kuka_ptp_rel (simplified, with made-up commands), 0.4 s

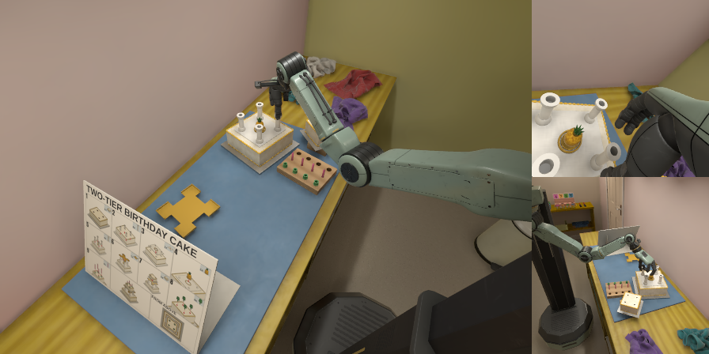R joints -66 49 72 -19 -86 26, 444 680 218, 4 4 -100, 82 57 5, 66, tips 19 13 149, 31 98 150, 8 98 150, -13 48 79. Torso joints 618. Base. Camera -319 293 790, 57 33 -75, 49 -87 -1

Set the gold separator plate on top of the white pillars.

PTP_REL {A1 -5.83, A2 -2.01, A3 5.95, A4 3.01, A5 -2.95, A6 -4.75}
GRIP(98.7)
SET_thumb({thumb_x -0.2, thumb_y -13.9, thumb_z 0.1})
SET_index({index_x 0.0, index_y 13.3, index_z 0.0})
SET_middle({middle_x 0.0, middle_y 13.1, middle_z 0.1})
